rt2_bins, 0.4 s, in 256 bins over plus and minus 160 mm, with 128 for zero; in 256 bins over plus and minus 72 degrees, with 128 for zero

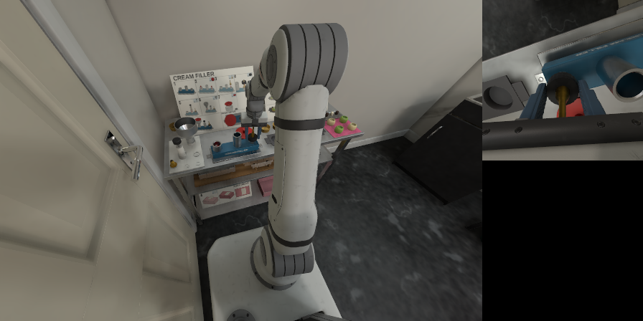R 548 -61 78, 0 0 -100, 18 98 0, 45. Camera -2 132 593, 62 -15 -77, -24 -97 0

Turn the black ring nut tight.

0 128 128 128 128 128 48 173
